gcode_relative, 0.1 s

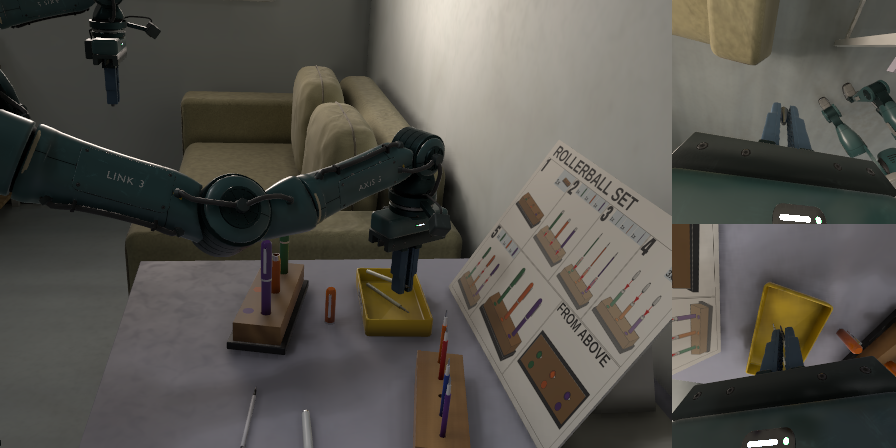R 558 -499 63, -1 1 -100, -94 35 1, 6. L 611 226 221, -1 1 -100, -74 -67 0, 11. Base. Camera -270 -932 548, 76 52 -39, 58 -82 5

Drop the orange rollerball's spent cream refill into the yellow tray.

T1 G91 G1 X0.0 Y0.0 Z0.0 A0.0 B0.0 C0.0 S6.8
T2 G91 G1 X0.0 Y0.0 Z0.0 A0.0 B0.0 C0.0 S0.0
